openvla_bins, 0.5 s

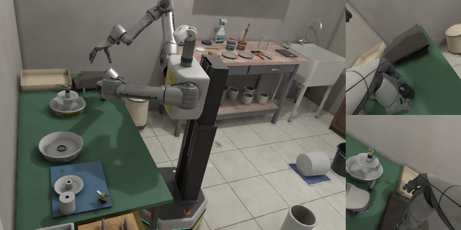R -480 -359 1908, -15 84 53, -97 0 -26, 104, tips 9 -10 133, 25 112 135, 7 113 135, -11 113 131. L -471 -128 1935, -15 84 53, 67 48 -57, 22, tips 14 -22 134, 17 -74 135, 7 -47 81, -11 -44 71. Base. Camera 1008, 15 -84 -53

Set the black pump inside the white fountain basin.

128 128 128 128 128 128 255 128 128 128 128 128 128 128 128 128 128 128 128 128 128 128 128 128 128 7 128 121 127 129 134 126 128 128 125 128 128 126 128 128 128
